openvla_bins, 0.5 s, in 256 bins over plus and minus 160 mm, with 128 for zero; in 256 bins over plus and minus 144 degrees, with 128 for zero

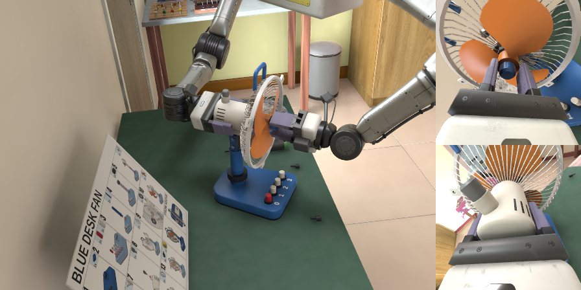R 42 -71 1136, 90 23 -37, -40 78 -48, 69. L 145 -49 1087, -90 -24 36, 18 55 81, 37. Base. Camera 812, -9 -83 -55

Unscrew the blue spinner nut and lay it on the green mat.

128 128 128 128 128 128 161 128 128 128 80 115 148 1 128 128 128
